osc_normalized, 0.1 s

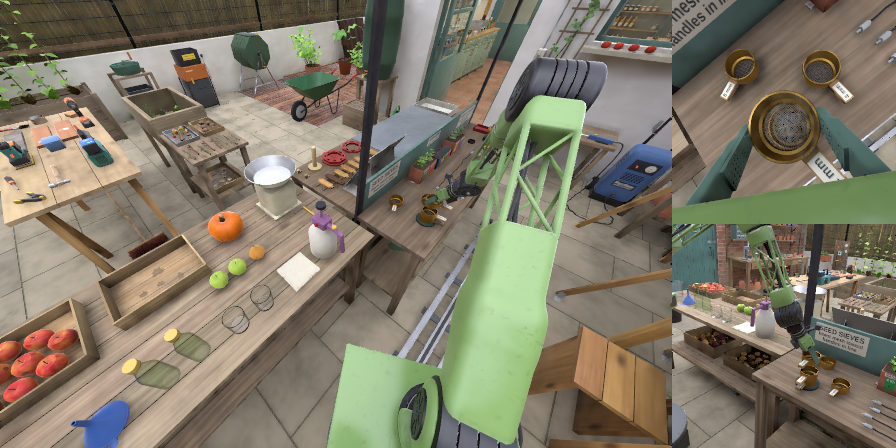R 973 -71 144, 43 31 -85, 57 -82 0, 80. Camera 17 214 915, 65 16 -74, 24 -97 0

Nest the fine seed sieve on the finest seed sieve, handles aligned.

[-0.001, 0.000, -0.053, 0.000, 0.000, 0.000, -0.30]
